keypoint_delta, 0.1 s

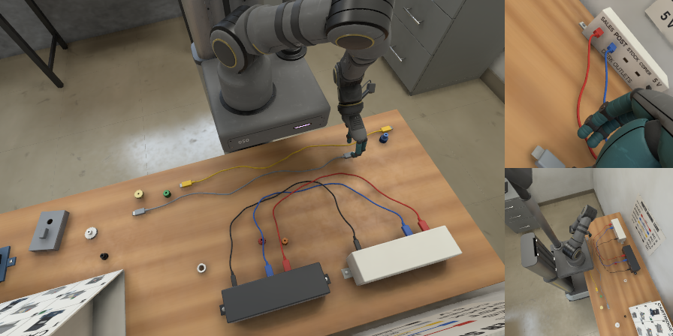R 238 712 457, 0 100 0, 23 0 -97, 31, tips 12 17 105, 18 61 106, 4 62 106. Base. Camera 769, -7 87 49, 100 8 0

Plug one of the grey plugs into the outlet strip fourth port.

R499517501500499505503499497t500500500i500500500m500500500 B500500500
